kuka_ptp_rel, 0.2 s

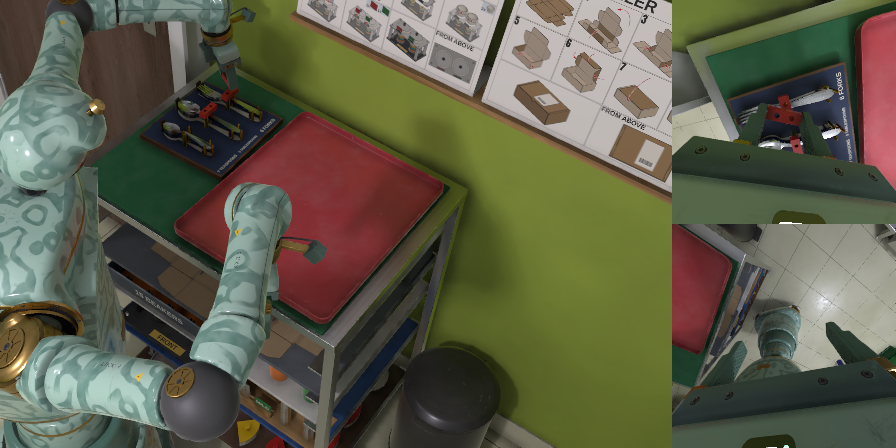R joints 132 38 -99 116 -96 110 -141, 386 -141 1151, 0 0 -100, 0 -100 0, 110. L joints 54 92 -52 86 115 -90 40, 405 624 972, 15 7 -99, 30 -95 -2, 45. Torso joints 321. Base. Camera 300 -908 2225, 17 64 -75, 98 -17 7

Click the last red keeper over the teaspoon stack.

R: PTP_REL {A1 0.22, A2 0.00, A3 0.10, A4 -0.02, A5 0.09, A6 0.18, A7 -0.06}
L: PTP_REL {A1 3.57, A2 7.65, A3 -7.91, A4 10.24, A5 4.83, A6 6.69, A7 -19.69}
L: GRIP(35.4)
SET_torso({t1 -1.3})
